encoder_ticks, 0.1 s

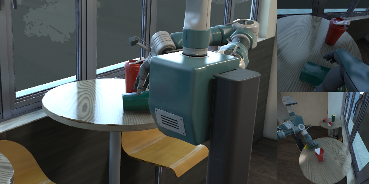R joints 116 67 -112 137 -116 80 -59, 451 -183 1144, 12 33 -94, 75 -65 -14, 96, tips 15 -10 124, 21 104 125, 4 105 125, -12 103 122, -28 102 103. Torso joints 807. Camera -730 986 1655, 68 -67 -30, -70 -72 3
3370,2813,772,3605,732,2960,1372,96,15,-10,124,21,104,125,4,105,125,-12,103,122,-28,102,103,807

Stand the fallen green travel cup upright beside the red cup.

3320,2803,743,3610,660,2936,1411,91,15,-3,125,21,100,126,4,102,126,-13,103,122,-28,102,104,807
